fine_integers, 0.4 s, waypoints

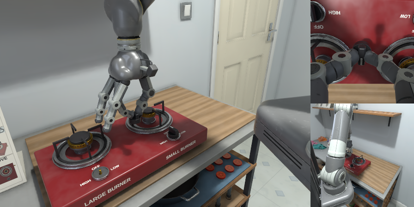R 262 471 1013, -2 4 -100, -50 86 5, 6, tips 0 -17 175, 30 100 175, 0 12 176, -30 95 176. Base. Camera -275 455 1289, 90 -8 -43, -12 -99 -6
26237,47130,101296,8193,-30233,-699,558,0,-1660,17474,3034,9963,17465,0,1228,17581,-3034,9545,17566,0,0,0

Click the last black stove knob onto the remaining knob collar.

14344,57173,99427,8214,-30215,-768,0,0,394,16551,3034,9925,17484,0,-1640,16025,-3034,9551,17561,-3,1,3
